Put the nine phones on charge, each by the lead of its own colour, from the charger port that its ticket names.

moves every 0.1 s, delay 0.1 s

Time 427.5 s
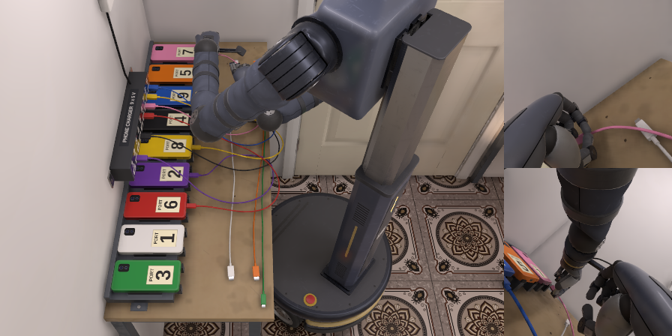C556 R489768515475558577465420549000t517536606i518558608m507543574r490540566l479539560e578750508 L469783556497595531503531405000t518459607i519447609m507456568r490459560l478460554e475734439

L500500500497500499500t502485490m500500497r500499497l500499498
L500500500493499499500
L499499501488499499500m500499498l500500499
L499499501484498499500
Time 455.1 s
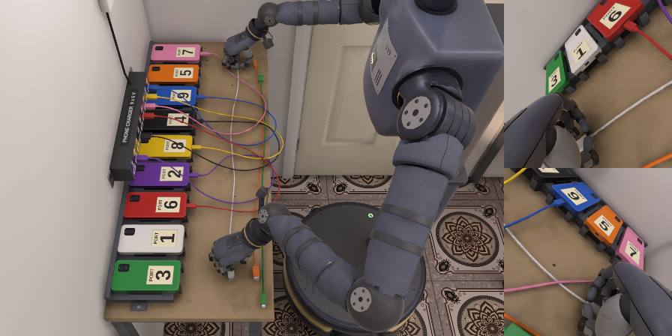C556 R489789546499600500401499486000t517536606i518558608m506543574r490540566l479539559e591732549 L488787369501599485600500507001t518465606i518441608m506457574r491459566l479461559e554707316

R500503500t500499500i500501500 L501506500
R501503500 L500506500
R501504500 L500505500
R500505500 L500504501i500499501
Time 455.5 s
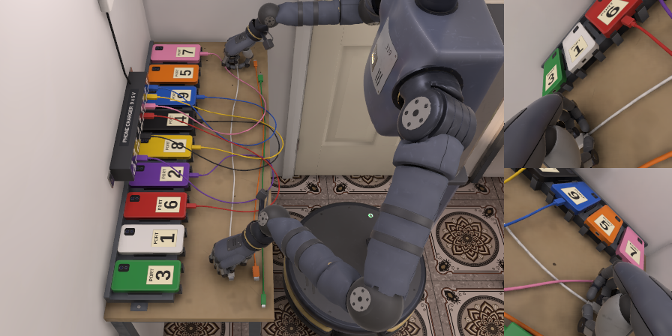C556 R489790546499600500401499486000t517536606i518558607m506544574r490540566l479539559e591732549 L488789369501599485600500507000t518465606i518442607m506457574r491459566l479461559e554708317

hold
hold
Rt500503500i500497501 L500504501499500499500t500497500i500502501
Rt500504500i500496501 Lt500496500i500503501
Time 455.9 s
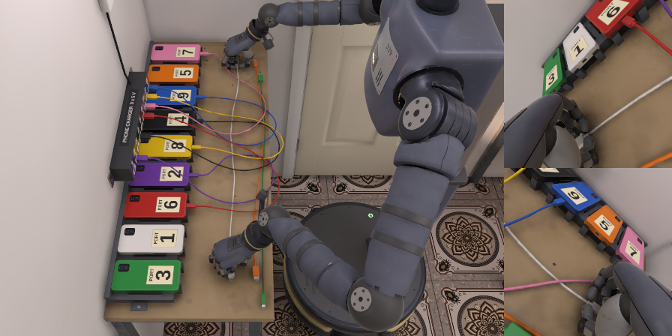C556 R489790546499600500401499486001t517535606i519558607m506544574r490540566l479539559e591732549 L488790369500599485600501507000t518464606i519442607m506457574r491459566l479461559e554709317

Li500503501
Ri500496501 L502504501500500499500i500503501
Rt500503501i500496501 Lt500497500i500503501
Ri500496500 Li500503501
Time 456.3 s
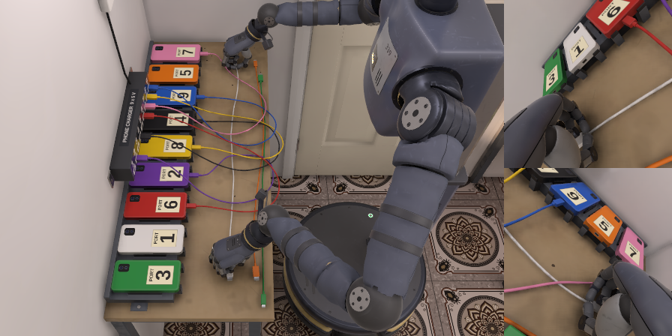C556 R488790546498600500401498486000t517539606i519554607m506543574r490540566l479539559e591732549 L488790369500599485600501507000t518461606i519445607m506457574r491459566l479461559e554709317

R503505500t500504500i501496500 Lt500497500i500504501
Rt500504499i501495499 Lt500496500
Rt501504497i501496498 Li501504500
Rt501512492i502488492m500500497r500500497l500500498 Lt500500499i500501500
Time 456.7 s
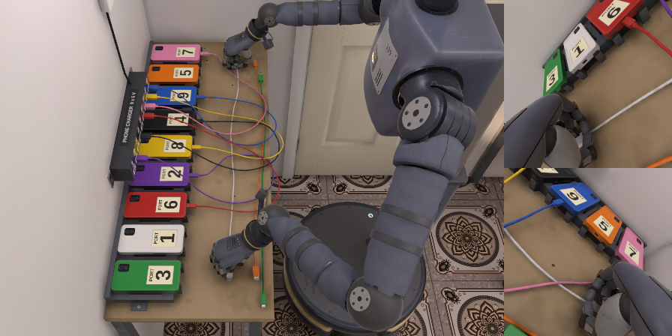C556 R488790546498600500401498486000t518540607i519554608m506543574r490540566l479539559e591732549 L488789369500599485600501507000t517459607i519445608m506457574r491459566l479461559e554709317

Rt503519486i504482487l501500497 Lt501492494i501508495m500500499r500500499l500500499
Rt503521485i504480486m500500497r500500497 Lt502484489i503515490m500500497r499500497l500500497
Rm500500497r500500497l501501497 Lt503479485i504519487l501500497
Rm500500497r500500497 Lm500500497r500500497
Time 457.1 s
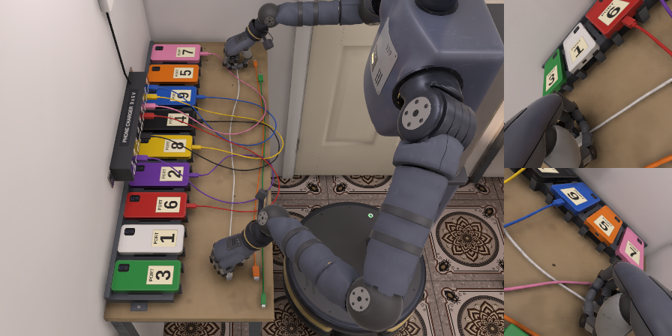C556 R488790546498600500401498486000t518541606i519553607m506544571r490540563l479539557e591732549 L488789369500599485600501507000t518459606i519446607m506457572r490459564l479461557e554709317

R502504500m500500497r500500497l500500498 L502503500m500500497r500500497l501499498
R502502500m500500497r500500497l500500498 L502501501m500500497l501499498
R502498500m500500497l500500498e500501498 L502497501m500500497r500500497l500500498
R501492500m500500497r500501498l500501498 L501492501m500500497l500500498
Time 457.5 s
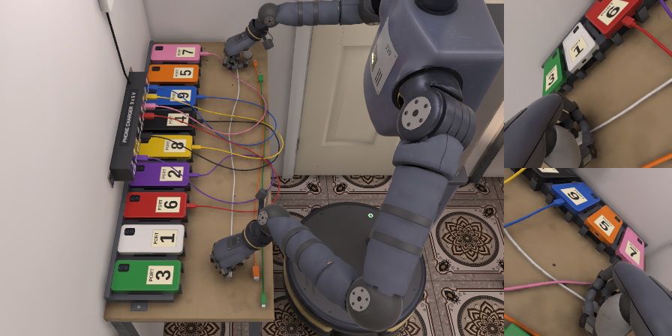C556 R489790546499600500401499486000t518541606i519553608m507544567r490540559l479540553e591732549 L488789369501599484600500507000t518458606i519446607m506457568r490459561l479460555e554709317

R500487499t503519486i504482487m500500497r500501498l500501498 L500487500t503480485m500500497r500499497l500500498
R500488499t502515490i503486491m500500497 L500488500t502484489i503516490m500500497l500499498
R500492499t501511493i502490494r499501498l500501498 L500491501t501488492i502512493m500500497r500499497l500499498
R501496500t501510494m500501498l500501499 Lt501491494i502509495m500499498
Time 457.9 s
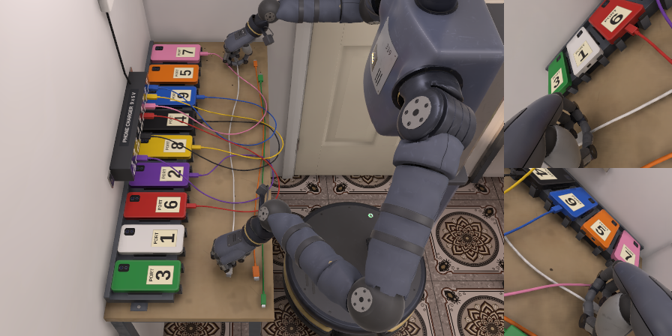C556 R489785545499600500401499486000t518540607i519553608m507544563r491541557l478541551e592731549 L488785370501599484600500507000t518459607i519446608m506457564r490459558l479460552e554707316

Rr499501499 Lt501490494r500499498l500499499
R500500500m500501500r500502500 Lm500498499
Li496508495r499498500
hold
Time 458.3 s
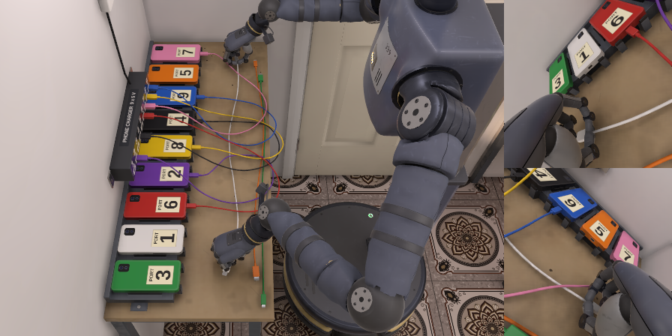C556 R489785545499600500401499486000t518540607i519553608m507545562r490543556l478542550e592731549 L488784370501599484600500507000t521459607i525447608m506455562r490458555l478459551e554707316

hold
Li502510494
hold
hold
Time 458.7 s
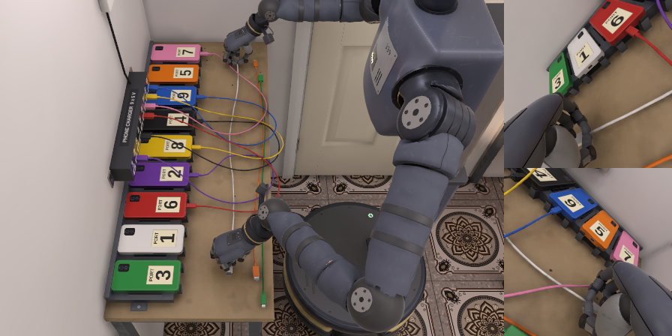C556 R489785545499600500401499486000t518540607i519553608m507545562r490543556l478542550e592731549 L488784370501599484600500507000t517459607i519446608m506454562r490456556l478458551e554707316

hold
hold
Re499504496
Re499513485 L500499500
Re497519474
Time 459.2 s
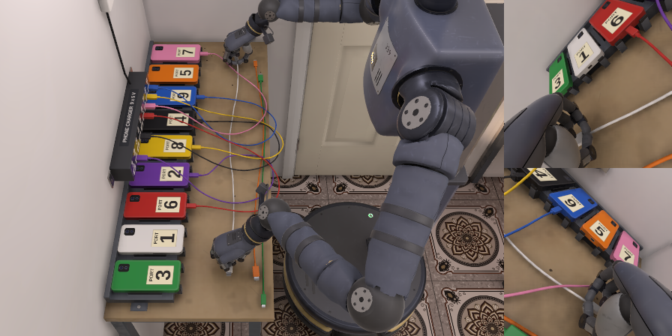C556 R489785545499600500401499486000t518540607i519553608m507545562r490543556l478542550e592732549 L488784370501599484600500507000t517459607i519446608m506454562r490456556l478458551e554707316

Re495521470
Re493520470
Re491518469
Re492513474
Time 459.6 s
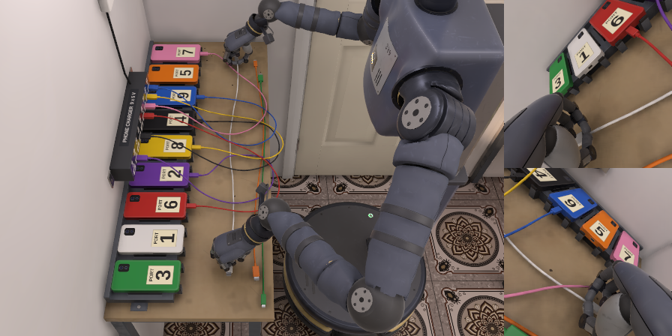C556 R489785545499600500401499486000t518540607i519553608m507545562r490543556l478542550e590740537 L488784370501599484600500507000t517459607i519446608m506454562r490456556l478458551e554707316

hold
hold
hold
hold
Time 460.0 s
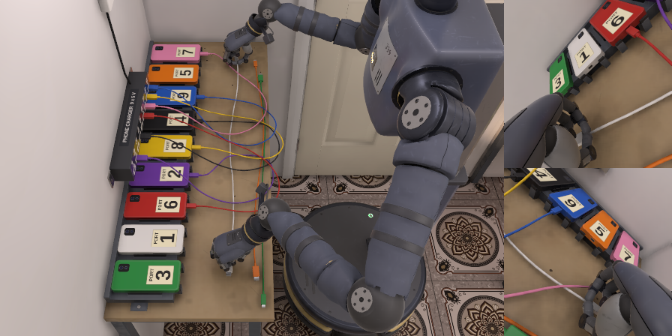C556 R489785545499600500401499486000t518540607i519553608m507545562r490543556l478542550e588744530 L488784370501599484600500507000t517459607i519446608m506454562r490456556l478458551e554706316

hold
R501496500502502500500 L501497499499499501500
R504493500504504500500 L504493499497498501500
R510489499506506500500 L510489498495497502500
R518486498506508500500 L518487497494496502500
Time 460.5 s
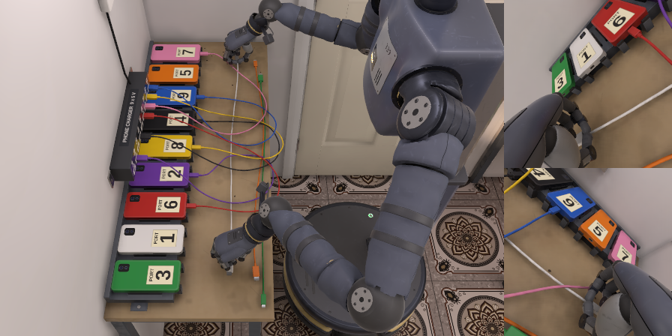C556 R490783545500600503401500489000t518540607i519553608m507545562r490543556l478542550e589744529 L489782370501598482600501509000t517459607i519446608m506454562r490456556l478458551e554706316

R531488495505506500500 L531489494496496501500e510493492
R541492492503503500500t501512493i502489493 L542492492497498501500e516488488
R548495491t502514491i503487492 L549495490t502489493
R551497490t502516489i503486490e550489482 L553498489t503486491i503513492
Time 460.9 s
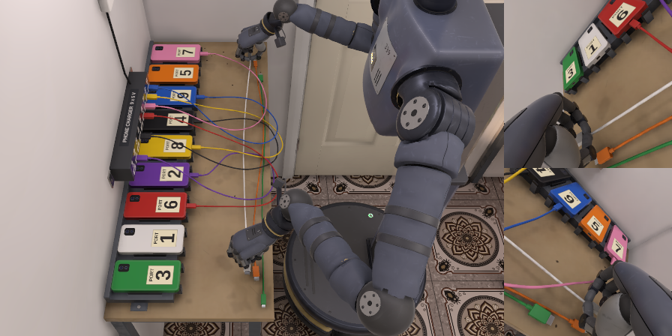C556 R502778544500599510400500497000t518540607i519553608m507545562r490543556l478542550e602744524 L501778367499597476599504513000t517459607i519446608m506454562r490456556l478458551e559704313

R552499490t503518488i504484489 L553499489t503484489i503514490
R552500491t503520486i504482487 L552499489t503483488i503516489
R552501491500499500500t504521484i505481485e556466494 L553500489t504481486i504518487
R550501491e554460498 L552501490i504517488
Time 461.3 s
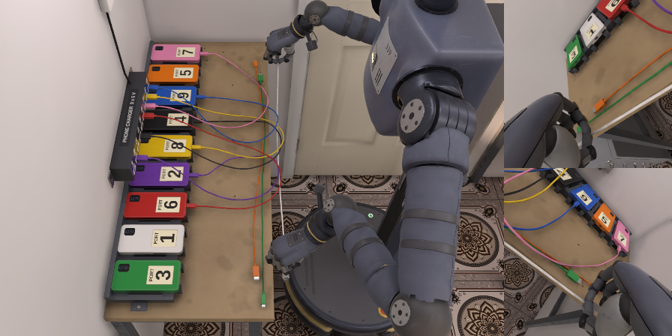C556 R525777539500599510400500497000t518540607i519553608m507545562r490543556l478542550e625737516 L524777362499597476599505513000t517459607i519446608m506454562r490456556l478458551e571696307

R544500491500499500500t503518488i504484489r500500499e543461498 L545500492500501499500t502486490i502513491r500500499l500499499
R532498492500499500500t502515490i503486491 L532498493t502490494i502509495
R506494494500498499500t501511494i502490494m500500499 L506494494500501500500
R480490496499498499500 L481490496500502500500l501500500
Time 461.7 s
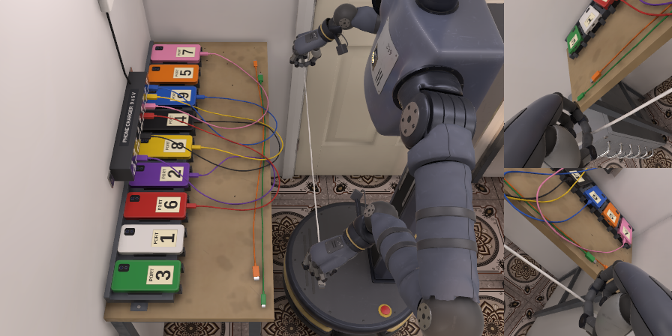C556 R544777535499599511400499496000t518540607i519553608m507545562r490543555l478542550e644721514 L544776358499597476599504512000t518459607i520446608m506454562r490457555l478458550e578689304

R461488498499497500500m500501500 L462487499500503499500
R452488500500495500500t501511493m500500501 L452487502500505499500
R448489501500492499500 L448489504500508500500
R448491499500489499500e445519535 L448491506500511500500l500501501
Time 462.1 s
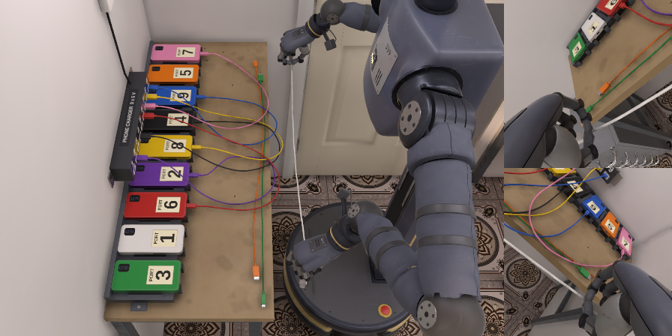C556 R530772534499599510400500491000t518540607i520553608m507545562r490543555l478542550e632729523 L530771358498597476600504507000t519459607i523447608m506454562r490457555l478458550e576686303

R450493498500487500500t502512492i502489492e448512532 L450494507500513500500t500487492i498511493
R454495497500485501500t502514491i502487491e452505530 L454496509501515500500t501485490i499513491
R462496495500483501500t502516489i503485490 L462496511501516501500t501483488i500514490
R470496493499483500500t503518487i504484488 L470495513500517501500t502481487i501517488
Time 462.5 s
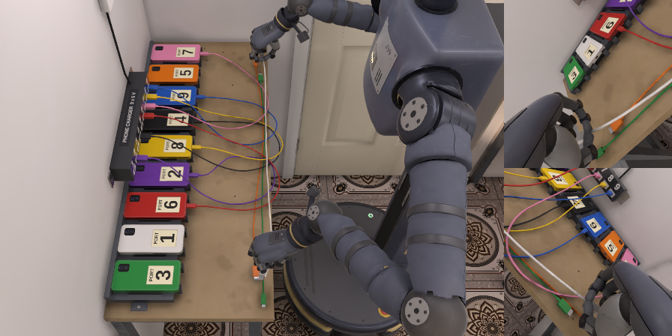C556 R508769533498599510404501472000t518540607i519553608m507545563r490543555l478542550e609735538 L508769361494597477599503488000t518459607i521447608m506454562r490457555l478459551e570688304

R477496492499482500500t503520486i504482487 L477496515500518501500t504480485i504518486
R480495490500482501500t504522484i505480485 L480496516500519501500t503483488i503515489
R481495488500482501500 L480495517500519500500t502486491i502513492l500499500
R481494486500481500500t503518487i504483488 L480493519500518500500t502490493i502510494e485500503
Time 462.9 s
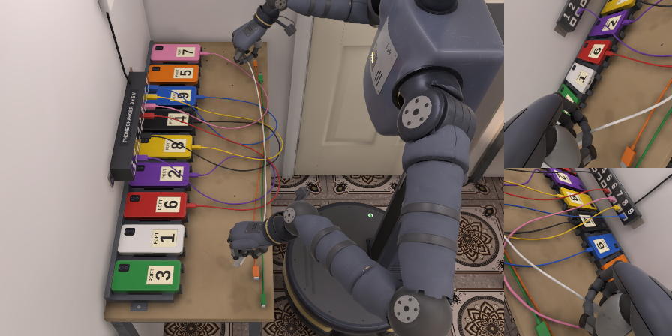C556 R496767530495599509415500447000t518541607i519553608m507545563r490543555l478542550e595732547 L496767368487597479592504462000t517459607i519446608m506454562r490457555l478459551e566689305

R481491484500481500500t502514491i503487492m500501499 L481491523501518500500e482500505
R481490483499482500500t501511493i502490494 L482490525501519500500l501500500e481501506
R482489482499482500500 L482490526500519500500e479501507
R482489481500482500500t502512492i503489493m500499501 L481489526500518500500
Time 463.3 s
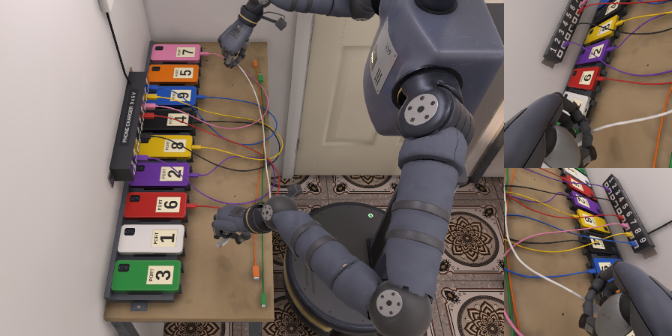C556 R487764523493599507434501425000t518540607i519553608m507546562r490543555l478542550e581730552 L488763378482597484578504437000t517459607i519447608m506454562r490457555l477458551e558690308

R478489478499483500500i502489493 L478490528500518501500
R474491476499484500500t502513491i503488492 L475493530500517501500
R469492473499485500500t502512492i503489493e456502482 L471495533500516500500
R466494470498487500500t502514490i503487491 L467497536500516500500t502488493i502511494
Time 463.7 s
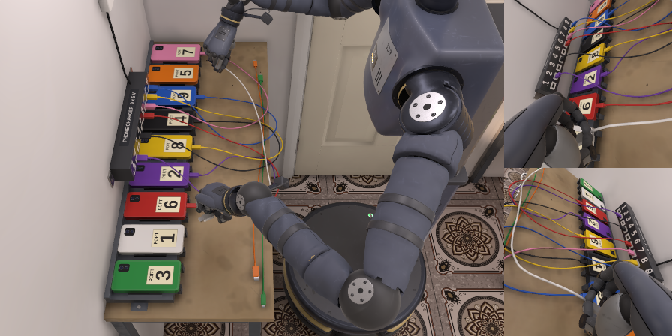C556 R478759513491600505456500410000t517540607i519553608m507545563r490543555l478542550e564728550 L478759390478597489558504419000t517459607i519447608m506454562r490457555l478458550e546691313

R463494468498488500500t502516489i503485490 L465498538500516501500
R462494468498488500500t503518487i504483488 L464499539500516502500t502486491i502513492
R463494468498488500500t503520485i504482486 L465499538500515502500t503483489i503514490
R465495470499489500500t504522484i505480485 L465499535500514501500t503481487i503516488
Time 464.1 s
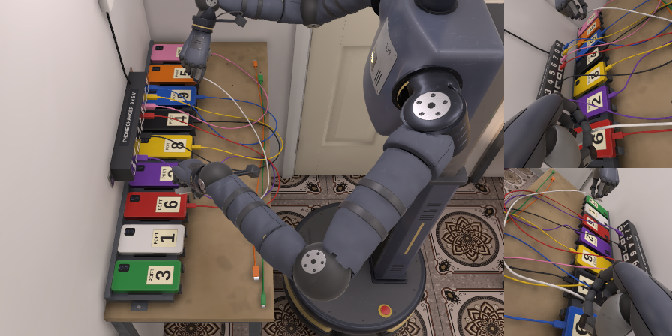C556 R462757500492600500474498403000t518540607i519553608m507545563r490543555l478542550e543727539 L462758407475597495537504407000t517459607i520447608m506454562r490457555l478458550e528692326

R469497477499491500500 L468501527500512501500t503480486i503518487
R475500484499492500500 L471502518500510501500t504478484i505519485
R481502492499495500500 L476503509500507501500
R486502498499497501500t503520485i504482486 L480504503500505501500
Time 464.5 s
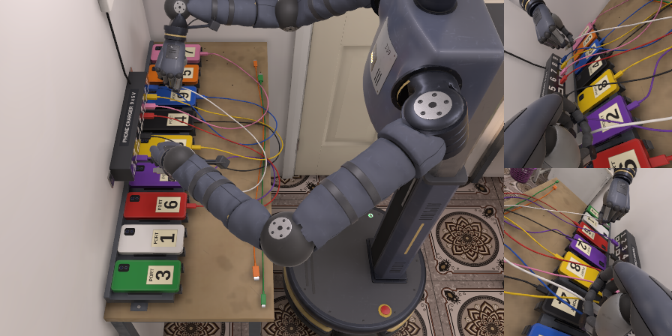C556 R448756489493600497489496401000t518541607i519553608m507545563r490543555l478542550e526720527 L448759420473596499519504402000t517459607i519447608m506454562r490457555l478458550e516694341

R491502500500498501500t503518487i504483488 L485504500500503501500e494504513
R494502500t502514491i503487491m500501499 L490502499t503482487i504516488e496501508
Rt501511493i502490493 L495500499t503486491i503513492m500500499l500500499e498500503
R500500500500500500500 Lt502489493i502510494e499500501
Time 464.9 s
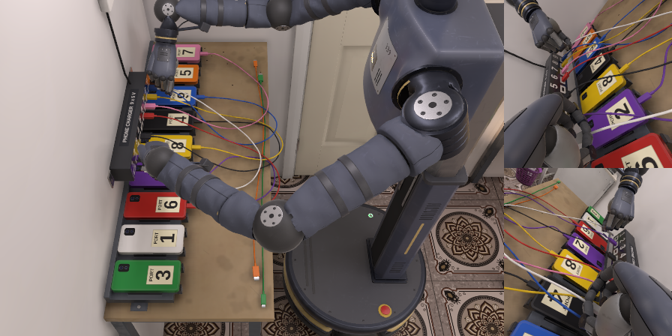C556 R443757488492600496493496400000t518540607i519553608m507545562r490543555l478542550e522716524 L441760420473596501514505401000t517459607i519447608m506454562r490457555l478458550e514696347

Ll501500500
Rm500499501 Lm500500501l501500501
hold
hold
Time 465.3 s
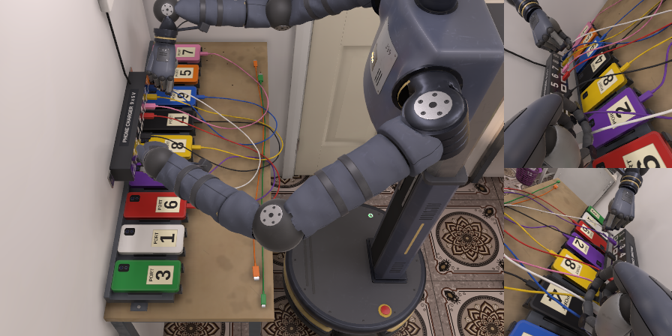C556 R443757488492600496493496400000t518540607i520553608m507546562r490543555l478542550e522716524 L440760420473596501514505401000t518459607i520447608m506454561r490457555l478458550e513696347

L500500500
hold
hold
L500500500500501500500
hold
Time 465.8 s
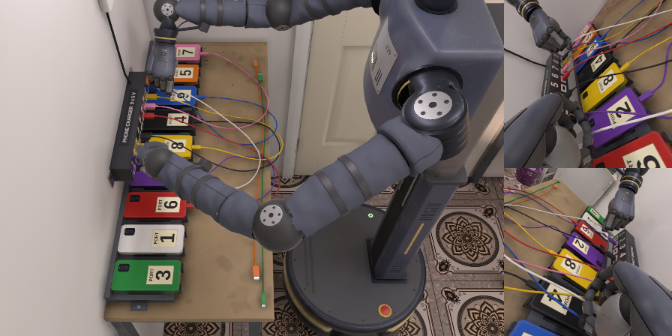C556 R443757488492600496493496400000t518540607i520553608m507545563r490543555l478542550e522716524 L440760420473596501514505401000t518459607i520447608m506454562r490456555l478458550e513696347

hold
hold
L499500500
L497500500
L494500499
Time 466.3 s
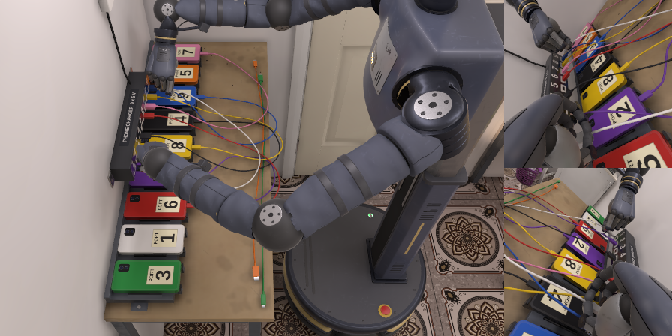C556 R443757488492600496493496400000t518540607i520553608m507545563r490543555l478542550e522716524 L440761420473596501513505401000t518459607i520447608m506454562r490456555l478458550e513696348

L493500499
L493500499
L493499500
L494499500
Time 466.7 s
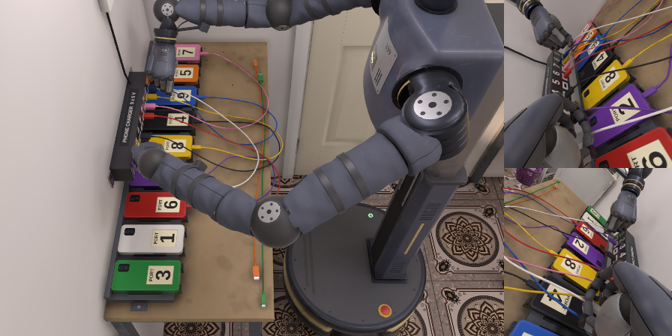C556 R443757488492600496493496400000t518540607i520553608m507545563r490543555l478542550e522716524 L437761420473596501513505401000t518459607i520447608m506454562r490456555l478458550e512697350

L495499500
L496499499500500501500t502486491i502512492
Lt502484489i502514490
Lt503483488i503516489
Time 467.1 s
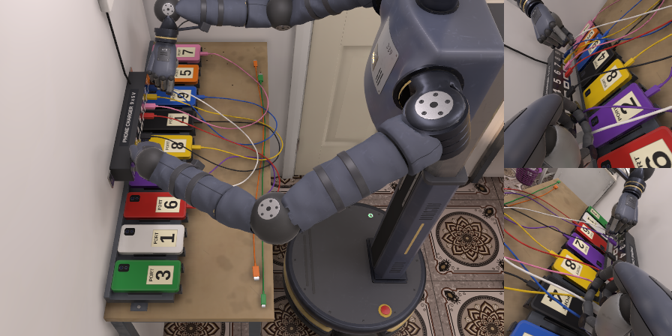C556 R443757488492600496493496400000t518540607i520553608m507545563r490543555l478542550e522716524 L436761420473596501513505401000t517459607i519447608m506454562r490456555l478458550e512697351

Lt504481486i504517487
Lt504479484i504519485
Lt504478484
hold
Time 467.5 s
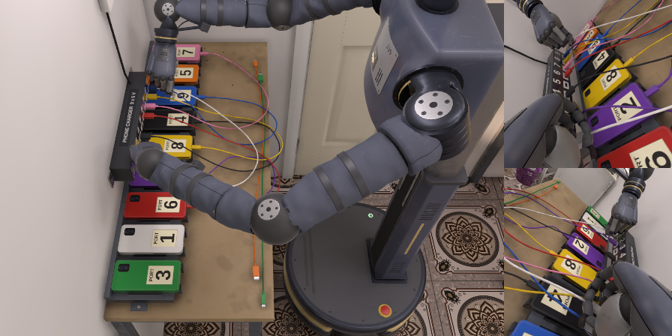C556 R443757488492600496493496400000t518540607i520553608m507545563r490543555l478542550e522716524 L436761420472596501513505401000t517459607i519447608m506454562r490456555l478458550e512697351

hold
Li504520485
hold
hold
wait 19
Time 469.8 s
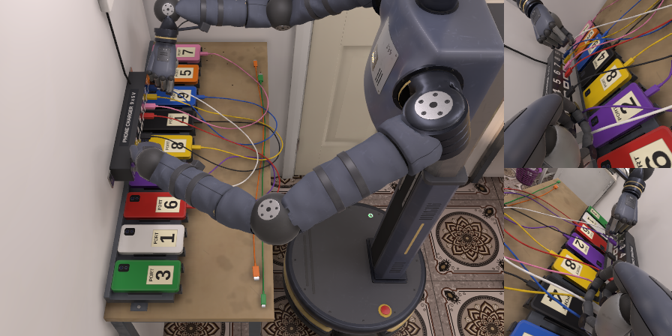C556 R443757488492600496493496400000t518540607i520553608m507545563r490543555l478542550e522716524 L436761420472596501513505401000t517459607i519447608m506454562r490456555l478458550e512697351

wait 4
L498499499
L500499499
L502500499497499499500
L503500500493499499500
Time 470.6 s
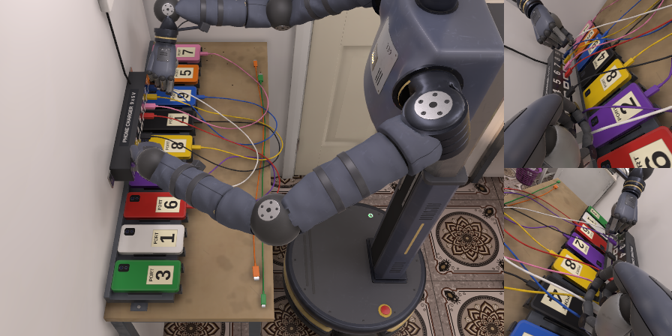C556 R443757489492600496493496400000t518540607i520553608m507545563r490543555l478542550e522716524 L437761420472596501513505401000t517459607i519447608m506454562r490456555l478458550e512697351

L503500501492499499500t504480485i504518486
L503501501493499498500t503484489i503515490
L501500500495499499500t502488492i502511493m500500499l500500499
Lt502489493i502510494
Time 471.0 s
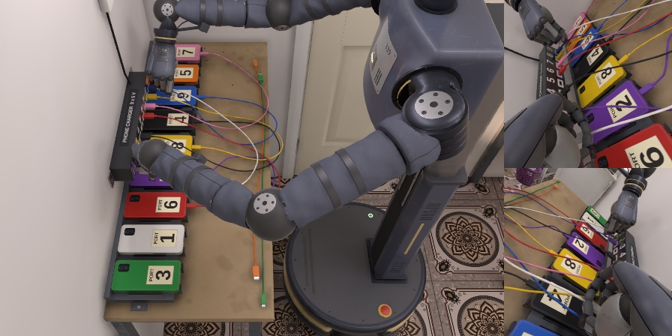C556 R443757489492600496493496400000t518540607i520553608m507545563r490543555l478542550e522716524 L438761420474596491514494401000t517459607i519447608m506454562r490456555l478458550e510694352

Ll500500501
Lm500500501
L501500500
hold
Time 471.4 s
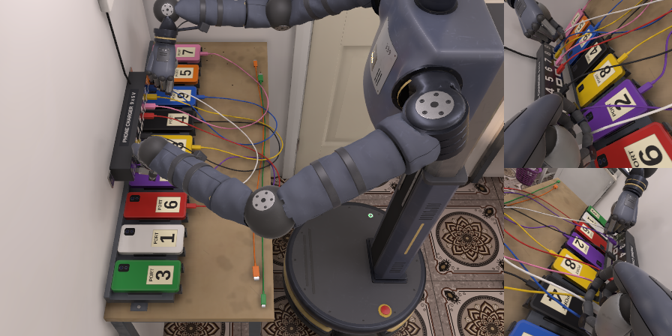C556 R443757488492600496493496400000t518540607i520553608m507545563r490543555l478542550e522716524 L438761420474596489515492401000t517459607i519447608m506454562r490456555l478458551e510693353

hold
hold
L499500500
L498500501
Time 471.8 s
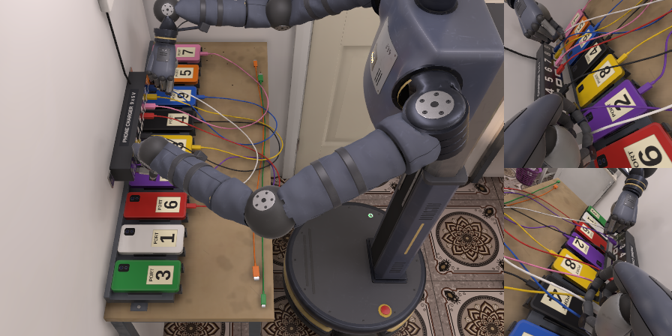C556 R443757488492600496493496400000t518540607i520553608m507545563r490543555l478542550e522716524 L438761420474596489515492401000t517459607i519447608m506454562r490456555l478458551e510693353

L498500502
L497500502
L496499501
L496499500t502487492i502511493
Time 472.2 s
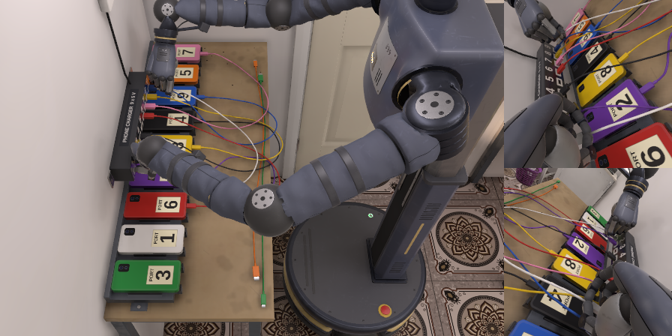C556 R443757488492600496493496400000t518540607i520553608m507545563r490543555l478542550e522716524 L437761420474596489515492401000t517459607i519447608m506454562r490456555l478458551e510693354

L495499499t503485490i503513491
L495500499t503483489i503515490
L495500499t503481487i503517488e497497503
Lt504480485i504518486
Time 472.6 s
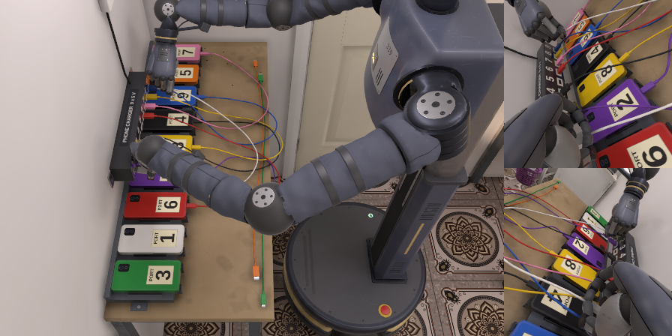C556 R443757488492600496493496400000t518540607i520553608m507545563r490543555l478542550e522716524 L436761420474596489515493401000t517459607i519447608m506454562r490456555l478458551e509693354

Lt504478483i505520484
hold
hold
L495500499500499500500i505520485
L495501499500499502500
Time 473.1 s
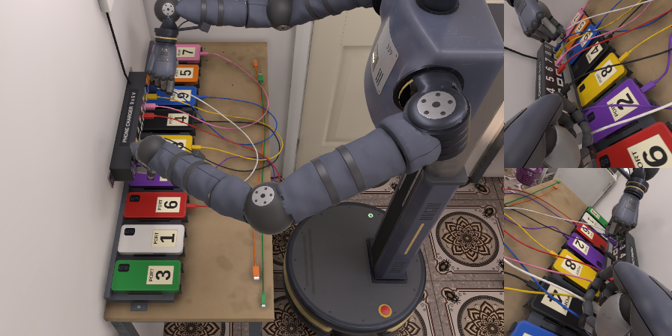C556 R443757488492600496493496400000t518540607i520553608m507545563r490543555l478542550e522716524 L436761420473596489514493401000t517459607i519447608m506454562r490457555l478458550e509693354

L496501499500500503500
L496501499500500502500
hold
L497500500500499500500
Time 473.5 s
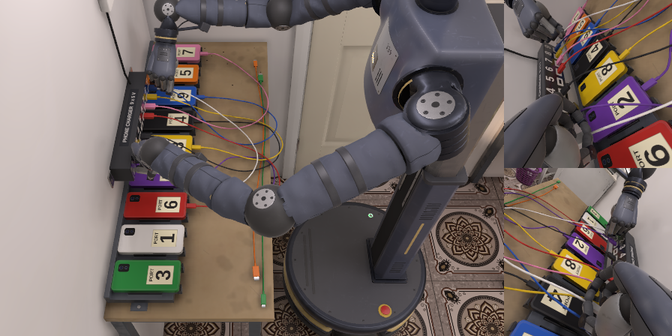C556 R443757488492600496493496400000t518540607i520553608m507545563r490543555l478542550e522716524 L436762420469595489515493401000t517459607i519447608m506454562r490457555l478458551e510693353

hold
L496500499500500500500
Ll501500500
hold
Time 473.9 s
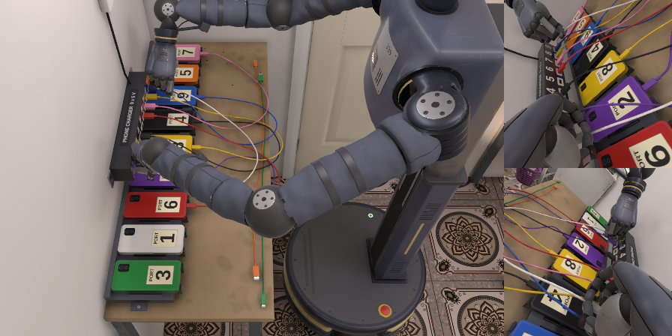C556 R443757488492600496493496400000t518540607i520553608m507545563r490543555l478542550e522716524 L436762420469594489515494401000t517459607i519447608m506454562r490457555l478458551e510693353

hold
L496499499501501501500
L496498499502504503500
L496496499504507503500
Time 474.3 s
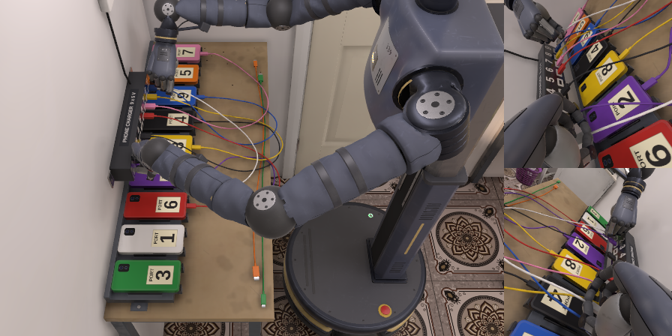C556 R443757489492600496493496400000t518540607i520553608m507545563r490543555l478542550e522716524 L436762420467594491513495401000t517459607i519447608m506454562r490457555l478458550e510693353

L496495499504508502500
L496495499503507501500
L497496500502506501500
hold
